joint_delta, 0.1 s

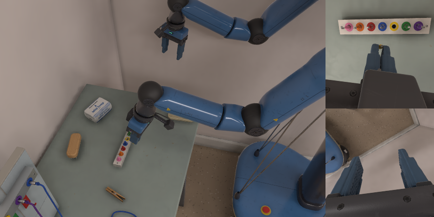R joints -11 31 87 2 -112 121, 606 -112 119, 8 4 -100, 94 -33 6, 60. L joints 7 25 85 -3 -94 -20, 634 297 65, 27 8 -96, -20 -97 -14, 6. Torso joints 656. Camera 357 895 955, 19 -63 -75, -97 -26 -2

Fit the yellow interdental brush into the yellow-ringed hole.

L496475520529570559501
